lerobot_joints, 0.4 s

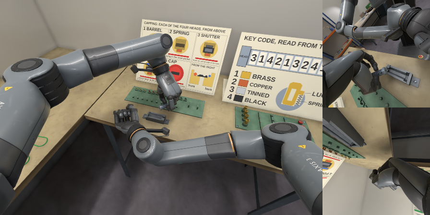R joints 64 25 -95 99 -37 -52 -42, 529 191 918, 81 37 45, 16 61 -78, 0, tips 38 63 102, 25 42 64, 6 40 65, -13 37 59. L joints 82 38 -72 72 126 -86 -88, 565 26 880, 1 -1 -100, 72 70 0, 4, tips 17 -31 108, 25 -57 109, 6 -45 63, -14 -42 57. Torso joints 566. Base. Head 6 46. Camera 131 8 1322, 69 7 -72, 10 -99 0
{"right_j1.pos": 63.7, "right_j2.pos": 25.1, "right_j3.pos": -94.8, "right_j4.pos": 98.7, "right_j5.pos": -37.3, "right_j6.pos": -51.8, "right_j7.pos": -41.9, "right_grip.pos": 0, "right_thumb_x.pos": 37.7, "right_thumb_y.pos": 63.2, "right_thumb_z.pos": 102.3, "right_index_x.pos": 24.8, "right_index_y.pos": 42.4, "right_index_z.pos": 64.4, "right_middle_x.pos": 5.6, "right_middle_y.pos": 40.3, "right_middle_z.pos": 64.5, "right_ring_x.pos": -13.0, "right_ring_y.pos": 37.3, "right_ring_z.pos": 59.3, "left_j1.pos": 82.2, "left_j2.pos": 37.8, "left_j3.pos": -72.3, "left_j4.pos": 71.9, "left_j5.pos": 126.2, "left_j6.pos": -85.8, "left_j7.pos": -88.0, "left_grip.pos": 4, "left_thumb_x.pos": 16.9, "left_thumb_y.pos": -30.8, "left_thumb_z.pos": 107.6, "left_index_x.pos": 24.9, "left_index_y.pos": -57.3, "left_index_z.pos": 109.2, "left_middle_x.pos": 5.6, "left_middle_y.pos": -45.2, "left_middle_z.pos": 63.0, "left_ring_x.pos": -13.5, "left_ring_y.pos": -42.4, "left_ring_z.pos": 56.5, "t1.pos": 566.2, "forward.pos": 0.0, "left.pos": 0.0, "turn_left.pos": 0.0, "pan.pos": 5.7, "tilt.pos": 46.0}

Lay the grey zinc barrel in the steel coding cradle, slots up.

{"right_j1.pos": 63.4, "right_j2.pos": 24.8, "right_j3.pos": -95.1, "right_j4.pos": 98.1, "right_j5.pos": -37.9, "right_j6.pos": -51.7, "right_j7.pos": -41.4, "right_grip.pos": 0, "right_thumb_x.pos": 37.0, "right_thumb_y.pos": 64.4, "right_thumb_z.pos": 101.7, "right_index_x.pos": 24.8, "right_index_y.pos": 42.0, "right_index_z.pos": 63.8, "right_middle_x.pos": 5.6, "right_middle_y.pos": 40.4, "right_middle_z.pos": 64.9, "right_ring_x.pos": -12.7, "right_ring_y.pos": 37.2, "right_ring_z.pos": 59.8, "left_j1.pos": 82.8, "left_j2.pos": 33.4, "left_j3.pos": -73.3, "left_j4.pos": 68.0, "left_j5.pos": 122.9, "left_j6.pos": -102.3, "left_j7.pos": -112.2, "left_grip.pos": 0, "left_thumb_x.pos": 18.3, "left_thumb_y.pos": -38.8, "left_thumb_z.pos": 104.5, "left_index_x.pos": 24.0, "left_index_y.pos": -50.1, "left_index_z.pos": 105.3, "left_middle_x.pos": 5.6, "left_middle_y.pos": -45.2, "left_middle_z.pos": 63.0, "left_ring_x.pos": -13.4, "left_ring_y.pos": -42.4, "left_ring_z.pos": 56.4, "t1.pos": 570.3, "forward.pos": -0.3, "left.pos": 0.0, "turn_left.pos": 0.0, "pan.pos": 5.7, "tilt.pos": 46.1}
